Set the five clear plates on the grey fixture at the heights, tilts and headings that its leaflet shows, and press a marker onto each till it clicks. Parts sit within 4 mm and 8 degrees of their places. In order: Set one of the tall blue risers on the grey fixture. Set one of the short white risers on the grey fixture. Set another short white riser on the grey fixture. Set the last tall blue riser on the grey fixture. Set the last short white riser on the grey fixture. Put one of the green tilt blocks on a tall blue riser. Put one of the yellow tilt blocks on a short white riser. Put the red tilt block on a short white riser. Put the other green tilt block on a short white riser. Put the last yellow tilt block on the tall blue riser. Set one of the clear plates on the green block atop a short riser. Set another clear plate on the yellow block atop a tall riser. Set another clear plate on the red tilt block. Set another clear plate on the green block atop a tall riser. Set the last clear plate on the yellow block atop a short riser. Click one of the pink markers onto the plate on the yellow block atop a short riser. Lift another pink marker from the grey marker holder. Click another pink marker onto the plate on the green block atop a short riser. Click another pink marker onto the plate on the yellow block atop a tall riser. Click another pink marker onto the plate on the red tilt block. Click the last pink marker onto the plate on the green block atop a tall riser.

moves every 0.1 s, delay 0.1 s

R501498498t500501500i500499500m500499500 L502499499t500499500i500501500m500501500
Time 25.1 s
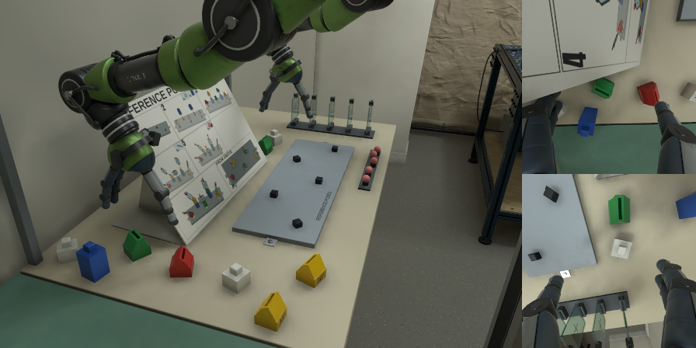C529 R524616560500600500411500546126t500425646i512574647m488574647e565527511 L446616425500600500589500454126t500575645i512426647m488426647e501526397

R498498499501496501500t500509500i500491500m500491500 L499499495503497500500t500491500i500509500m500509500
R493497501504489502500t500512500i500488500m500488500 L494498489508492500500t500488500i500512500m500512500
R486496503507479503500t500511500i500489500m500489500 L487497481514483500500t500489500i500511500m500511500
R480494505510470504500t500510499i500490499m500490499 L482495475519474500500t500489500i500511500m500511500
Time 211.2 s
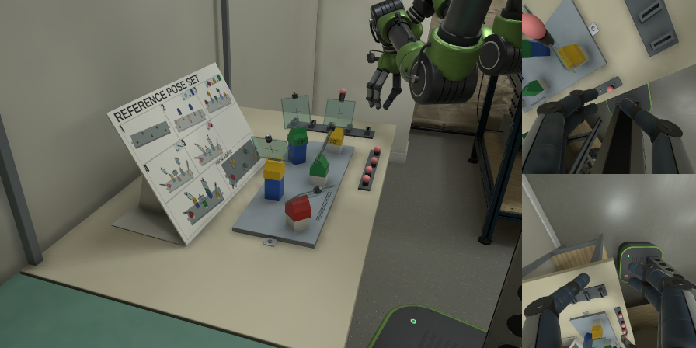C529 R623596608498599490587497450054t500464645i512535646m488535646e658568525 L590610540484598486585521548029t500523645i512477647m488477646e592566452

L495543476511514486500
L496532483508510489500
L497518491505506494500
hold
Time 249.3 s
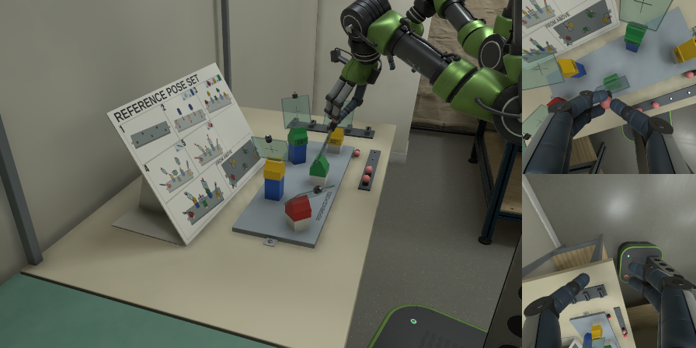C529 R623596608498599490587497450054t500464645i512535646m488535646e658568525 L549594487466594505573523565004t500510642i512490645m488488645e612565415

L501494498
L502494498
hold
hold
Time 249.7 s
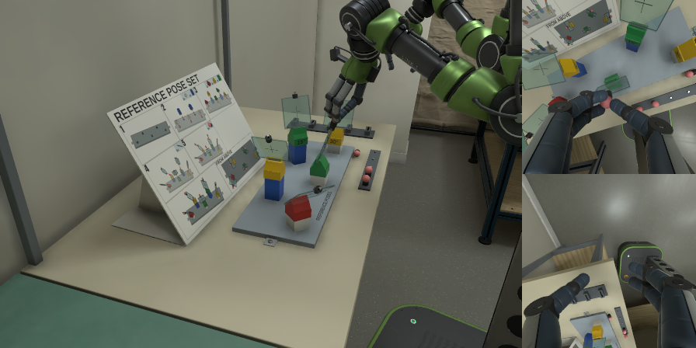C529 R622596608498599490587497450054t500464645i512535646m488535646e658568525 L549593487466594505573523565003t500509642i512490645m488488645e612565415

hold
hold
hold
L499503500
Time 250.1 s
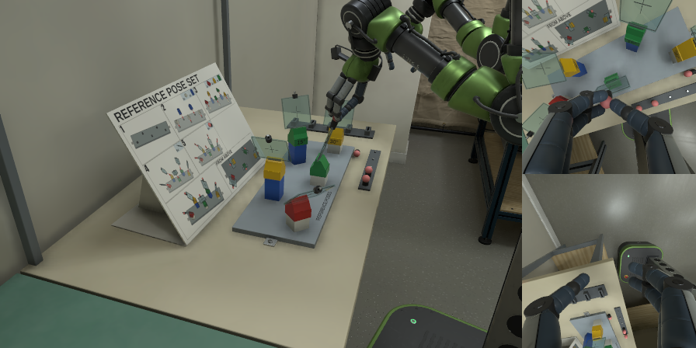C529 R623596608498599490587497450054t500464645i512535646m488535646e658568525 L549592487466594505573523565003t500509642i512490645m488488645e612565415

L499507500t500482491i500516493m500517493
Lt500494497i500506498m500506498
L500504499t500501500i500499500m500499500
Lt500502500i500498500m500498500
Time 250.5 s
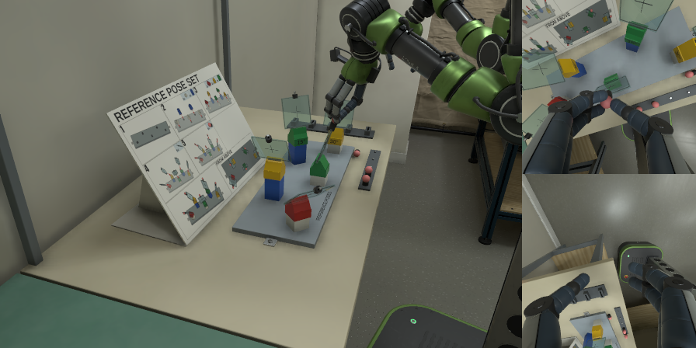C529 R623596608498599490587497450054t500464645i512535646m488535646e658568525 L549593487466594505573523565005t500511643i512490645m488487646e612565415

Lt500502500i500497500m500497500
L499502499t500503500i500496500m500496500
Lt500508502i500492501m500493501
Lt500510503i500490502m500493501
hold
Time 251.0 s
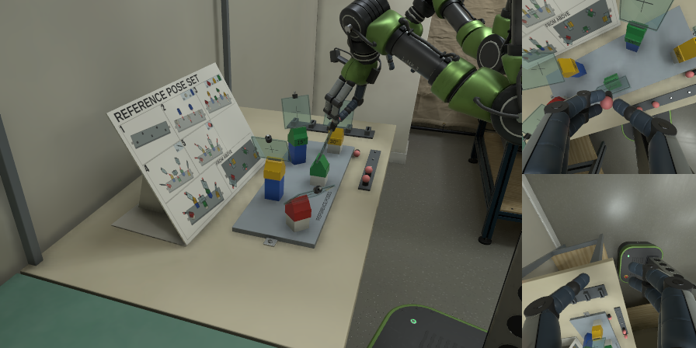C529 R623596608498599490587497450054t500464645i512535646m488535646e658568525 L548594487466594505573523565014t500515643i512485645m488483646e612565415

Lt500504501i500497501m500498500
L502498499t500503500i500498500m500498500
L506489499500501500500
L512480500500503499500
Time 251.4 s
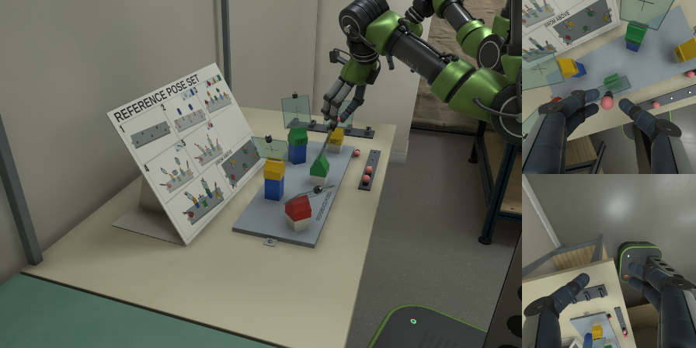C529 R623596608498599490587497450054t500464645i512535646m488535646e658568525 L548594487466594505573523565027t500523645i512478647m488478646e612565415

L527479508498507497500
L541487516497512495500
L547510523495515491500
L545534525495516488500
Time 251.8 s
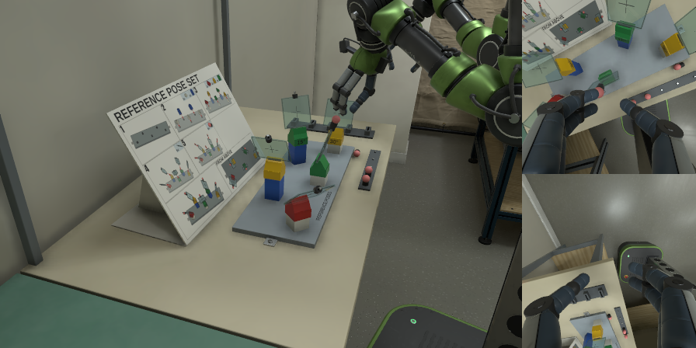C529 R623596608498599490587497450054t500464645i512535646m488535646e658568525 L558588490470595506579521557030t500524645i512477646m488477646e608565414

L537554523495515486500
L529565519496513485500
L522569514496511485500
L516567511497509486500
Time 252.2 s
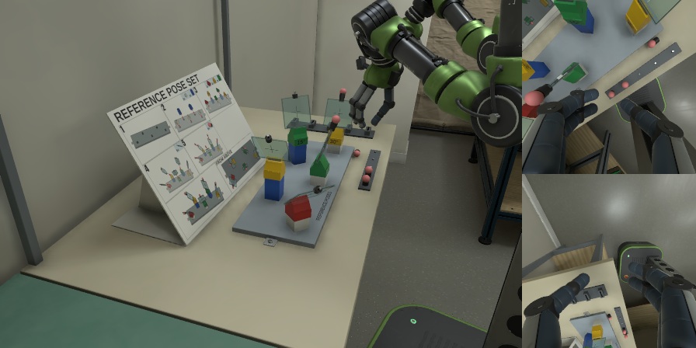C529 R623596608498599490587497450054t500464645i512535646m488535646e658568525 L570603497484599503589513543030t500524645i512477646m488477646e605566415

L511555507498507489500
L507541504499505491500
L504524501
hold
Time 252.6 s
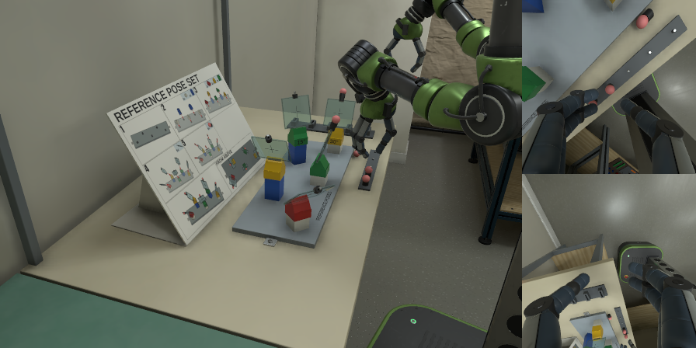C529 R623596608498599490587497450054t500464645i512535646m488535646e658568525 L574623500498600500594502534030t500524645i512477646m488477646e602567419

L501503499500501499500
hold
hold
hold
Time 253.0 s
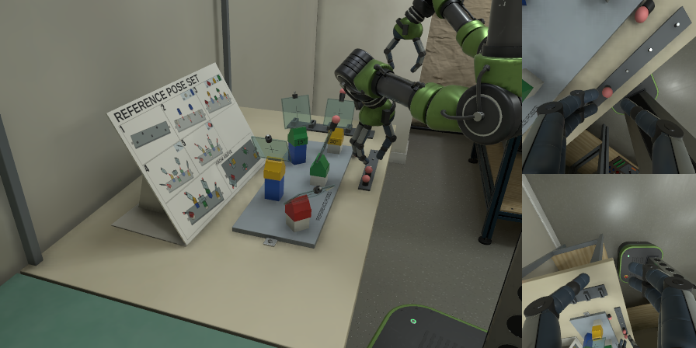C529 R623596608498599490587497450054t500464645i512535646m488535646e658568525 L575626500500600500594500533030t500524645i512477646m488477646e602567420

L501508500
L501516500t500497500i500503500m500503500
L501521499t500497499
L500520499t500488496i500509497m500509497
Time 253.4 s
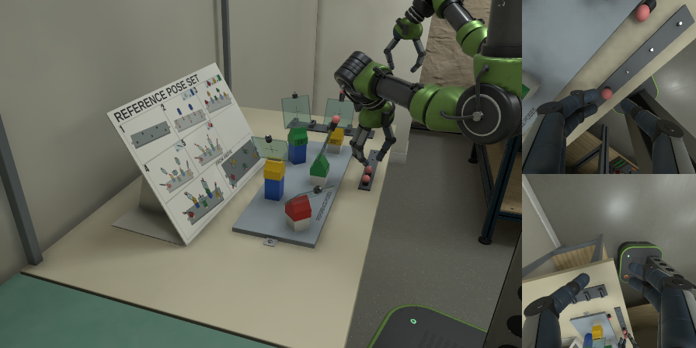C529 R623596608498599490587497450054t500464645i512535646m488535646e658568525 L575628501500600500594500533029t500524645i512478646m488477646e602567421

L500514499t500498500i500502500m500502500
Lt500491497i500507498m500507498
Lt500505502i500497501m500497501
Lt500497500i500503500m500503500
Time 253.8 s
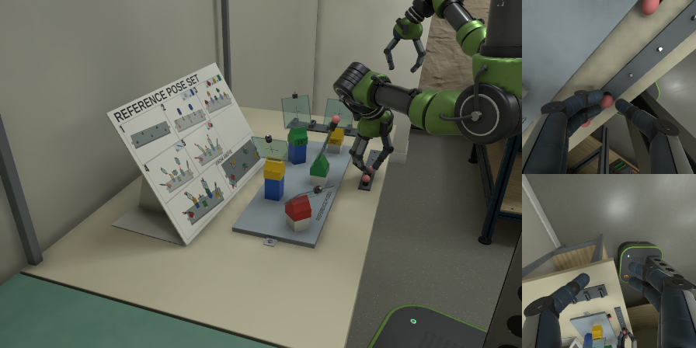C529 R623596608498599490587497450054t500464645i512535646m488535646e658568525 L575633501500600500594500533017t500517644i512483645m488483645e601567421

Lt500502503i500500502m500500502
Lt500499501i500502501m500502501
Lt500498501i500503501m500503501
Lt500496500i500505500m500505500
Li500505500m500505500
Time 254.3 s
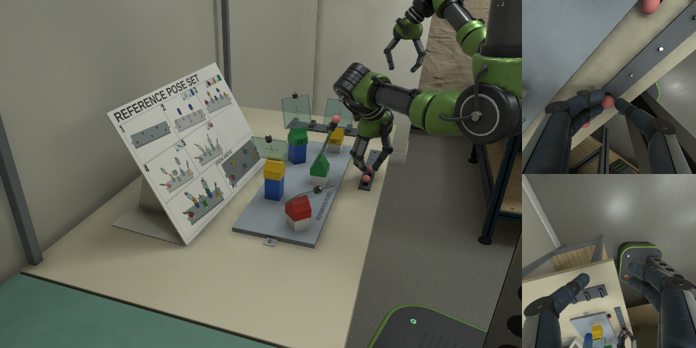C529 R623596608498599490587497450054t500464645i512535646m488535646e658568525 L575633501500600500594500533013t500516645i512486647m488485647e601567421

Lt500499500i500501500m500501500
Lt500488495i500510496m500510496
Lt500478489i500517492m500517492
L501500499t500477487i500519491m500519491
Lt500479489
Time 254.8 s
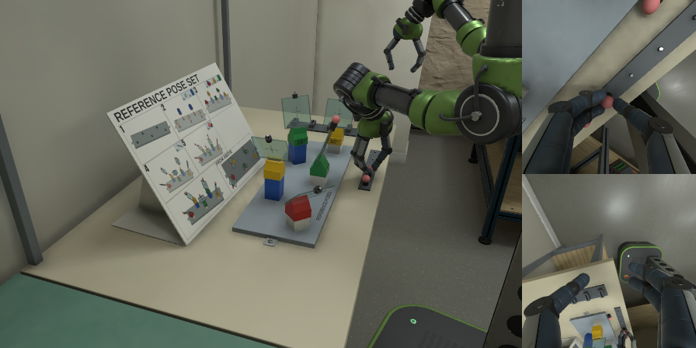C529 R623596608498599490587497450054t500464645i512535646m488535646e658568525 L575633501500600500594500533008t500513644i512488646m488488646e601567421

hold
Li500519491m500519491
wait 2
L500489497501497500500
L498478495501493500500
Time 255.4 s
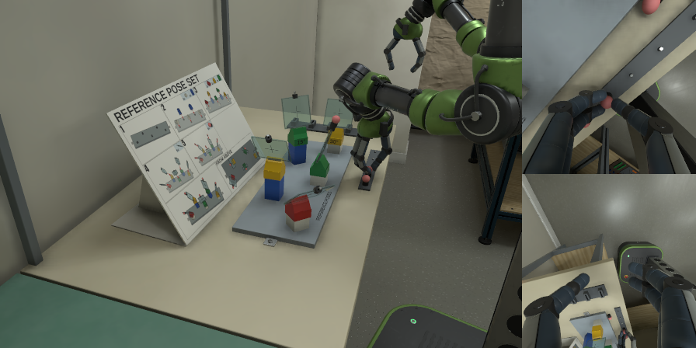C529 R623596608498599490587497450054t500464645i512535646m488535646e658568525 L575633501500600500594500533006t500511644i512488646m488488646e601567421

L492464487503485499500
L486454480504477497500
L479448470504471497500
L475445463504468497500
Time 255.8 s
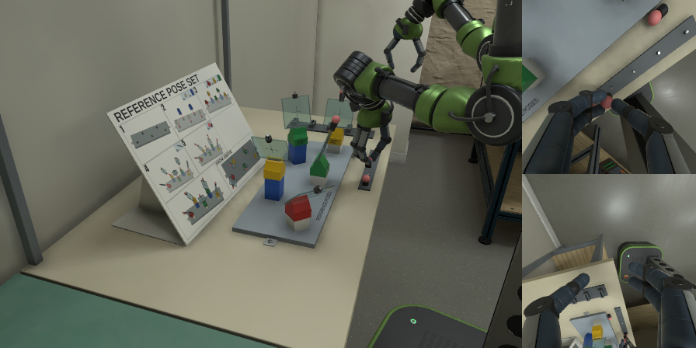C529 R623596608498599490587497450054t500464645i512535646m488535646e658568525 L572623498501600503589497546006t500511644i512488646m488488646e606566417

L471446458503467497500
L468447457503467496500
L464451456503468496500
L459456457503468495500
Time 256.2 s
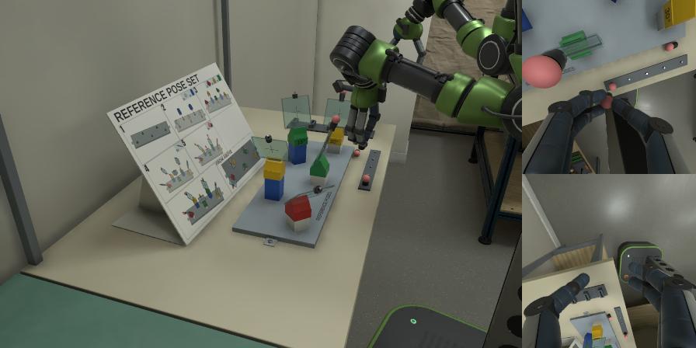C529 R623596608498599490587497450054t500464645i512535646m488535646e658568525 L561603483504599509562490578006t500511644i512488646m488488646e619563418

L452461459504468494500
L445466461505469493500
L439472464506469492500
L434477466507470491500
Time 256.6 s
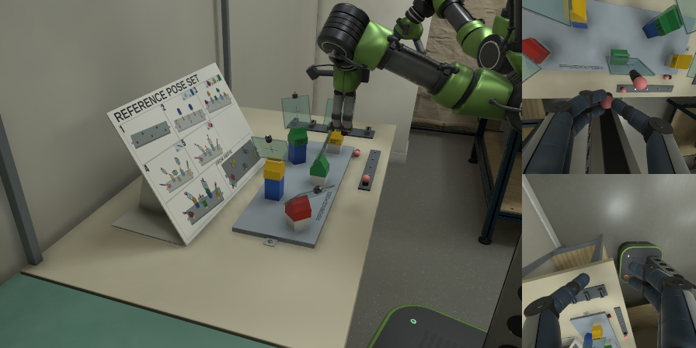C529 R623596608498599490587497450054t500464645i512535646m488535646e658568525 L548591472507598516533483593006t500511644i512488646m488488646e618565427

L430481467507471489500
L429485468508473487500
L431490470509474485500
L437496473510475484500
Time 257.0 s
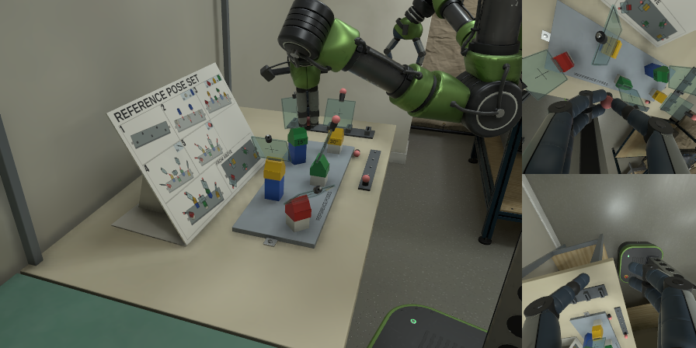C529 R623596608498599490587497450054t500464645i512535646m488535646e658568525 L525585462512595527497473596006t500511644i512488646m488488646e599568433

L452503482509479485500t500481491i500520491
L468509490507484488500
L484508497504490493500
L494504500502495497500
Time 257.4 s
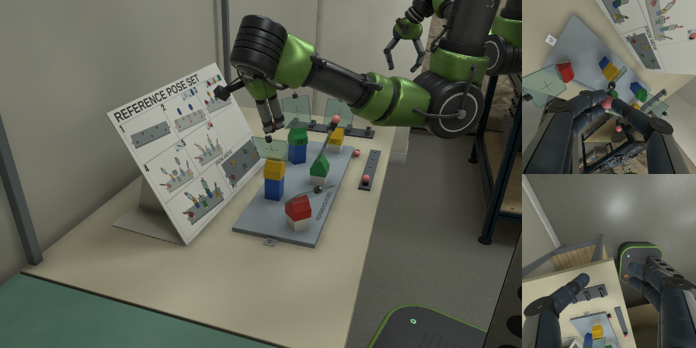C529 R622596608498599490587497450054t500464645i512535646m488535646e658568525 L507585456521589541468466589006t500512644i512488646m488488646e582567431

L499501500
hold
Lt500482491i500519491
hold
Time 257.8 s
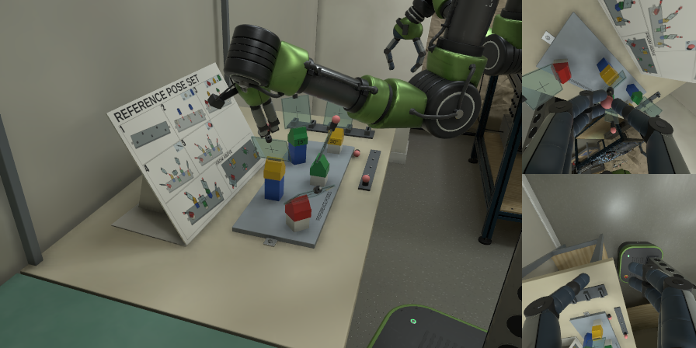C529 R623596608498599490587497450054t500464645i512535646m488535646e658568525 L505586456521587544463466586006t500512644i512489646m488488646e581567431

L501501501
L502502503
L502504505
L502504504
L502505504
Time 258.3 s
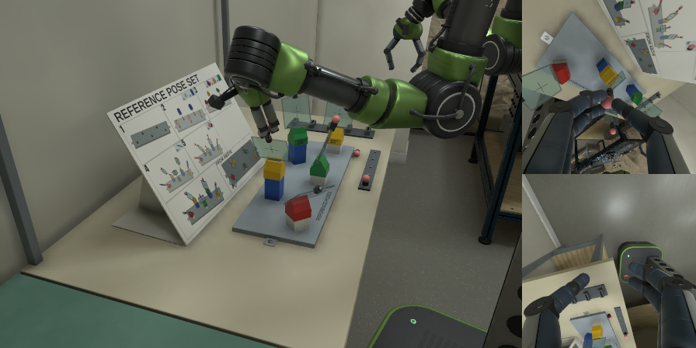C529 R623596608498599490587497450054t500464645i512535646m488535646e658568525 L505587457521587544463466586006t500512644i512489646m488488646e582567431

L502505503
L502505502
L502505502
L502504502
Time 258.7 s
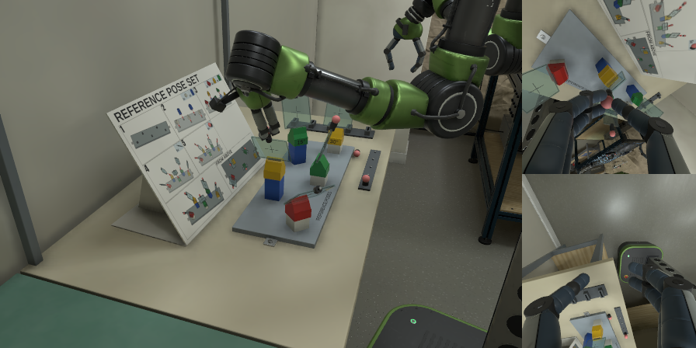C529 R623596608498599490587497450054t500464645i512535646m488535646e658568525 L505589458521587544463466587006t500512644i512489646m488488646e583567431

hold
hold
hold
L501503501
L502505503
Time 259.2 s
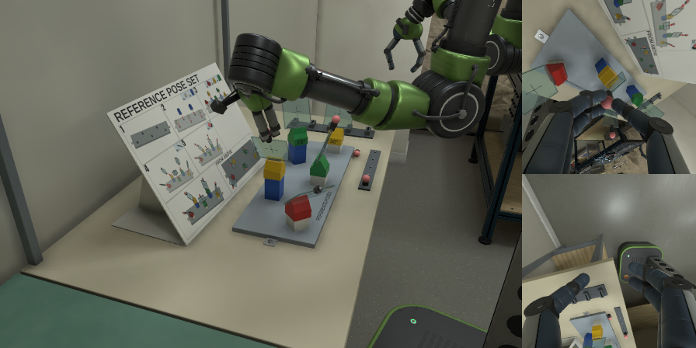C529 R623596608498599490587497450054t500464645i512535646m488535646e658568525 L506590459521587544463466586006t500512644i512489646m488488646e583567431

L503508504
L503509505
L503509505500500500500t500480491i500520490m500519491
Lt500479490i500521489m500520490
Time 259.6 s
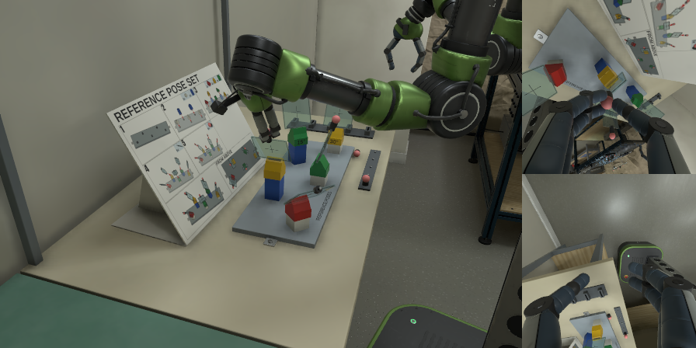C529 R623596608498599490587497450054t500464645i512535646m488535646e658568525 L506590459521587544463465586006t500512644i512489646m488489646e584567432

L502504502t500476487i500520490
L501499499
L500496497t500475486i500521490m500521490
L500494496m500522490
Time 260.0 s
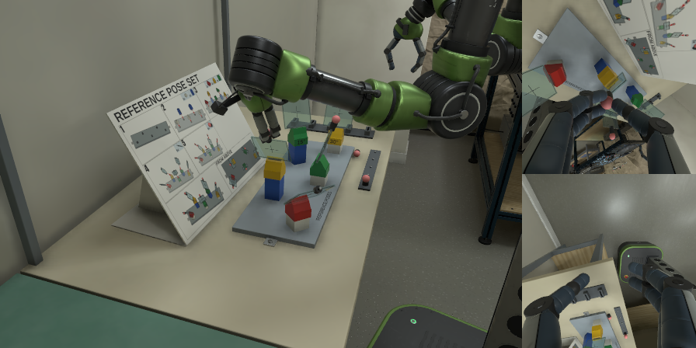C529 R623596608498599490587497450054t500464645i512535646m488535646e658568525 L506590459521587544463465586006t500512643i512489646m488489646e584567432

L500494496i500522489
hold
hold
hold
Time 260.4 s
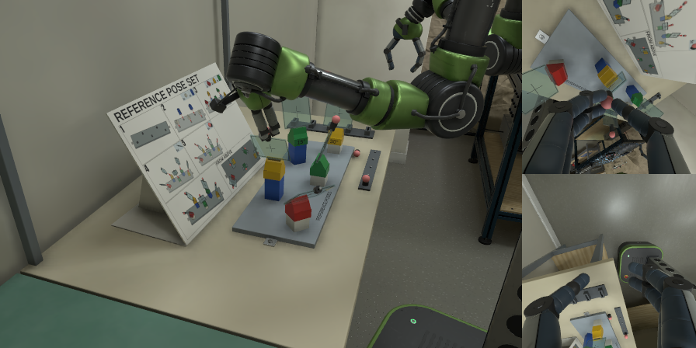C529 R623596608498599490587497450054t500464645i512535646m488535646e658568525 L505589459521587544463466586006t500512643i512489646m488489646e583567431

hold
Lt500476488i500521490m500521490
L501501501
L502505503
L503506503t500488495i500511496m500511496
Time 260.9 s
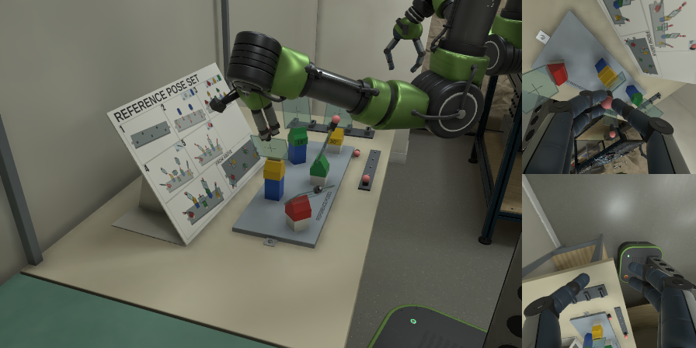C529 R623596608498599490587497450054t500464645i512535646m488535646e658568525 L505589459521587544463465586006t500511644i512489646m488488646e583567431

Lt500500499i500501500m500501500
Lt500502500i500499500m500499500
Lt500502500i500498500m500497500
L501501501t500503500i500496500m500496500
Lt500506501i500492500m500493500
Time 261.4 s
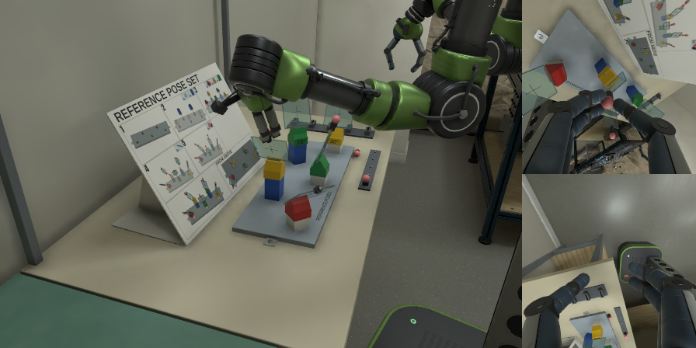C529 R623596608498599490587497450054t500464645i512535646m488535646e658568525 L506590459521587544463465586010t500514644i512487647m488487646e584567432

Lt500508501i500491500m500492500
Lt500506501i500494500m500494500
Lt500503501i500498500m500497500
hold
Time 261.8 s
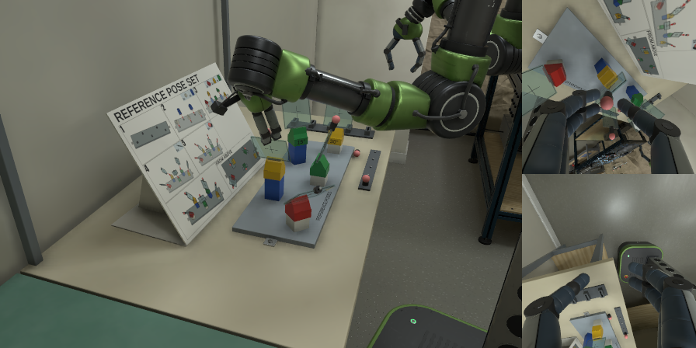C529 R623596608498599490587497450054t500464645i512535646m488535646e658568525 L506590460521587544463466586025t500521645i512479647m488479646e584567432

L501495496500501501500t500502500i500499500m500499500
L501485491498502502500t500502500
L510479491494506506500
L527478495489512512500i500499500m500499500
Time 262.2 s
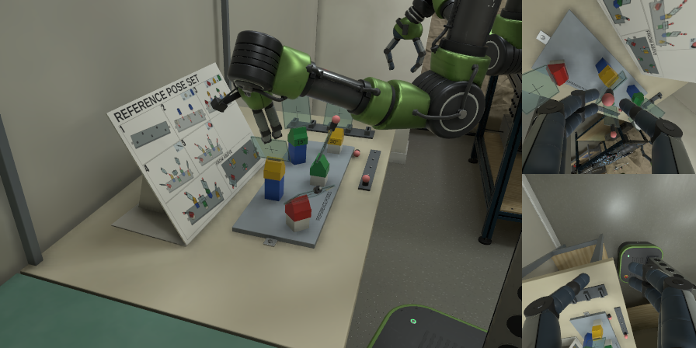C529 R623596608498599490587497450054t500464645i512535646m488535646e658568525 L506588458520588542465466587029t500524645i512478647m488478646e583567431

L546485504485519517500
L561495514483523518500
L569505521483526516500
L572512525485528513500
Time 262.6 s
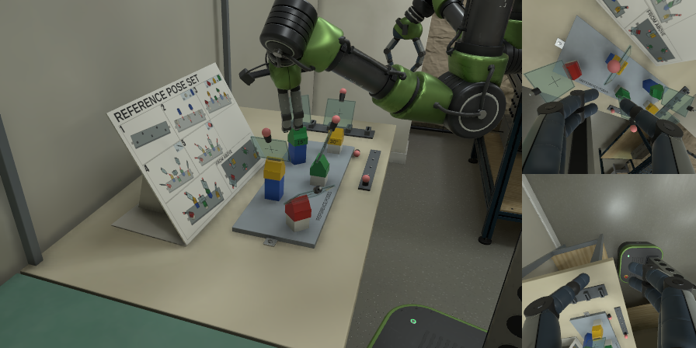C529 R623596608498599490587497450054t500464645i512535646m488535646e658568525 L524584460508598521494480598030t500524645i512477647m488477647e599568433

L570518527487531510500
L567522528489532507500
L563528529491532505500
L559534532494531504500
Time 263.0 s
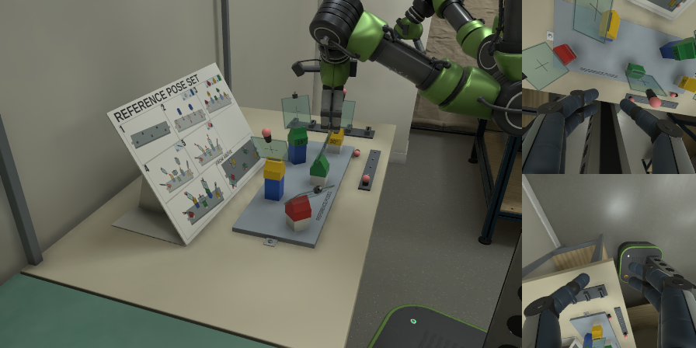C529 R623596608498599490587497450054t500464645i512535646m488535646e658568525 L544590468502600506527494596030t500524645i512477647m488477647e614566429

L554541535496530504500
L548547538497529503500
L541553537499528502500
L533560535500525500500
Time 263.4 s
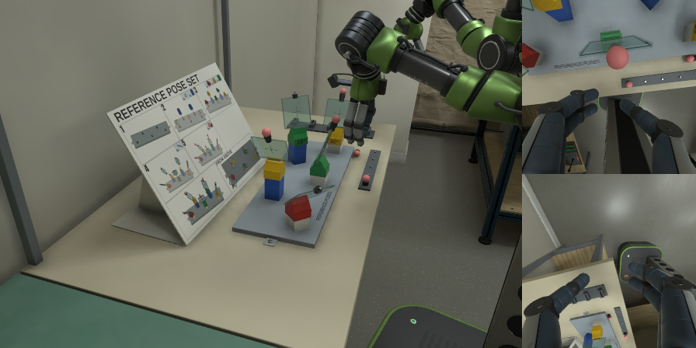C529 R623596608498599490587497450054t500464645i512535646m488535646e658568525 L562604480498600499558502581030t500524645i512477647m488477647e620563415

L524558528501521498500
L515551519501515497500
L508536511502509497500
L504520505
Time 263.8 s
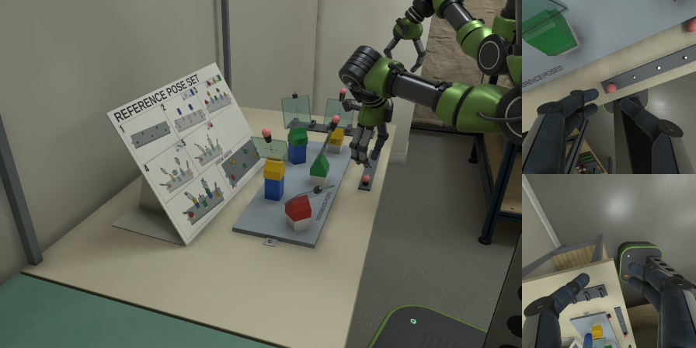C529 R623596608498599490587497450054t500464645i512535646m488535646e658568525 L569622488499600499576501565030t500524645i512477647m488477647e613564411

hold
hold
hold
L500500499500500500500
L500501499
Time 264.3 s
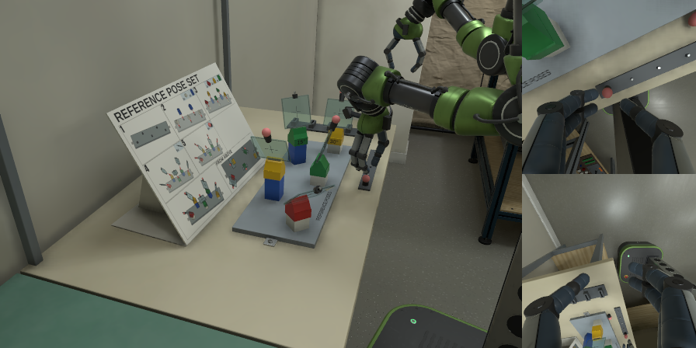C529 R623596608498599490587497450054t500464645i512535646m488535646e658568525 L570626489500600500577500564030t500524645i512477647m488477647e612564412

L500508500
L500515500t500497500i500503500m500504500
L501520500t500495499i500505499m500505499
L501520499t500498500i500503500m500503500
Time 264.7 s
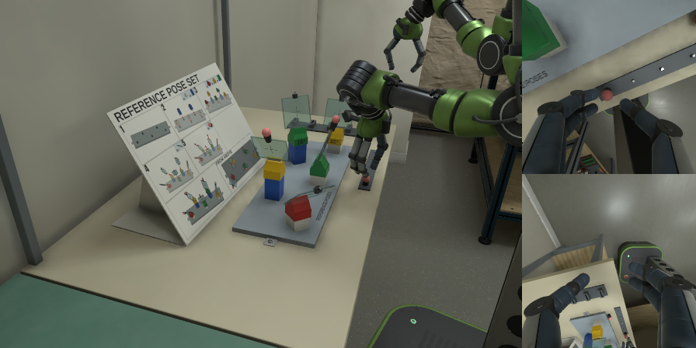C529 R623596608498599490587497450054t500464645i512535646m488535646e658568525 L570629489500600500577500563027t500523645i512478647m488478647e612564412

L501514499t500493498i500506498m500505498
Lt500486495i500511497m500510497
Lt500498500i500502500m500502500
Lt500501502i500500502m500500502
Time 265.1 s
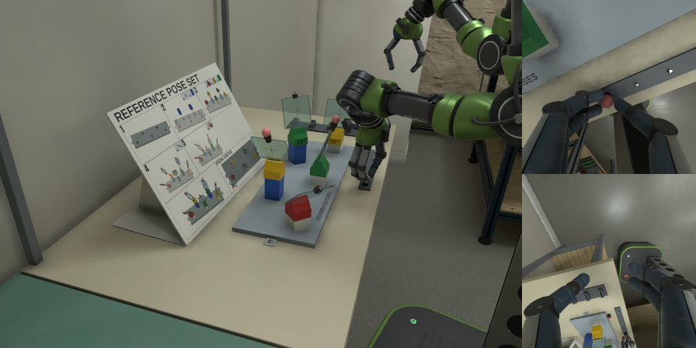C529 R623596608498599490587497450054t500464645i512535646m488535646e658568525 L570633489500600500577500563010t500513642i512486645m488486644e611564413

Lt500501502i500500501m500499501
Lt500486494i500511496m500511496
L500500499t500474486i500522490m500521491
Lt500473484i500523489m500523489
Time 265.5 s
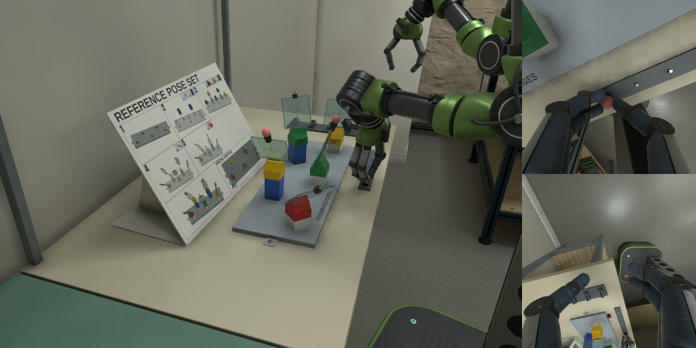C529 R623596608498599490587497450054t500464645i512535646m488535646e658568525 L570633489500600500577500564007t500511643i512488645m488487645e611564413

Lt500476487m500522490
hold
hold
L501488499500499501500
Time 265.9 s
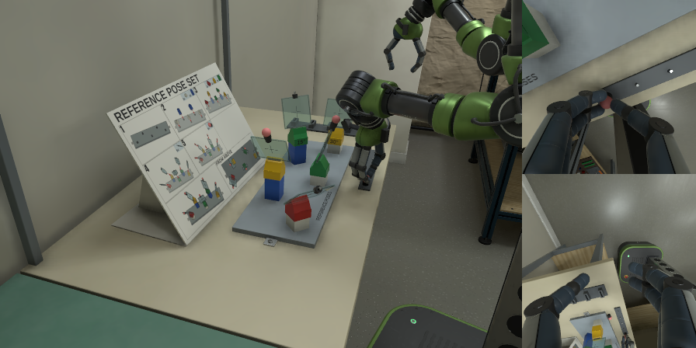C529 R623596608498599490587497450054t500464645i512535646m488535646e658568525 L570633489500600500577500564005t500510642i512489645m488487645e611564413

L501475497500498502500
L500457493500494503500
L498444488499488502500
L490438480498481499500
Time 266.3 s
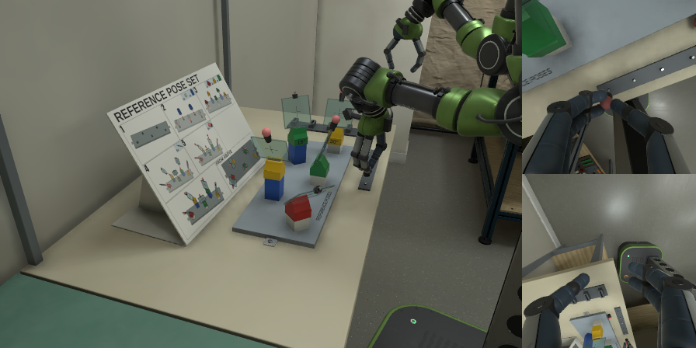C529 R623596608498599490587497450054t500464645i512535646m488535646e658568525 L570624488498600500575501567005t500510642i512489645m488487645e613564411

L482439472497475494500
L473448465497471489500
L467457462497468486500
L463468459498466485500
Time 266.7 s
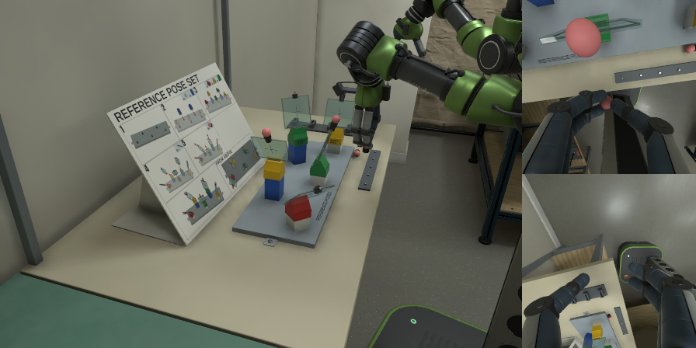C529 R623596608498599490587497450054t500464645i512535646m488535646e658568525 L564605479506600498553499585005t500510642i512489645m488487645e619563413

L461476458500465485500
L460483456502464487500
L462487455504463489500
L467491452507462492500
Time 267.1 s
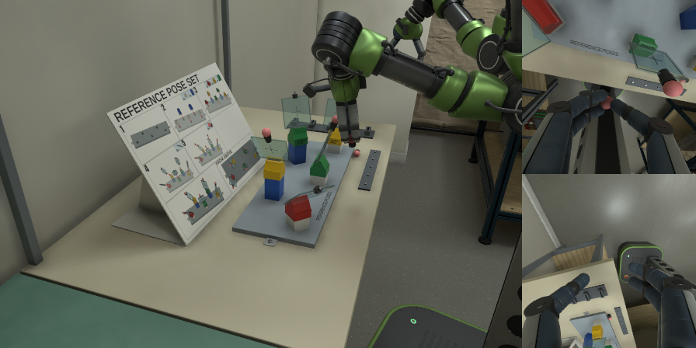C529 R623596608498599490587497450054t500464645i512535646m488535646e658568525 L551597466522597505514492599005t500510642i512489645m488487645e618565427

L473493449509463494500t500478488m500522489
L479495446511463496500
L484496444512464498500
L488498443513464500500
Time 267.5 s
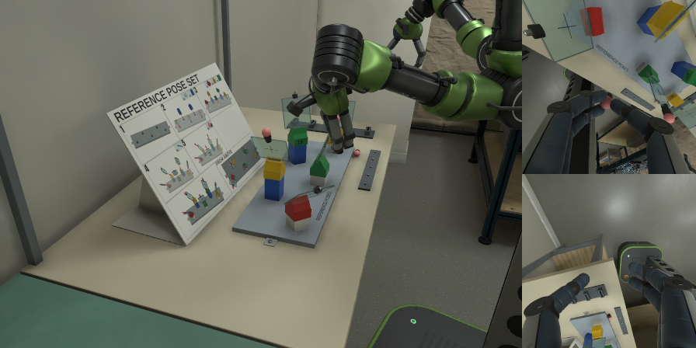C529 R623596608498599490587497450054t500464645i512535646m488535646e658568525 L541594448522593529466479592005t500510642i512489645m488487645e615566439

L491499443514464502500
L493501443515464503500
L494504445517465504500
L494509450518465505500
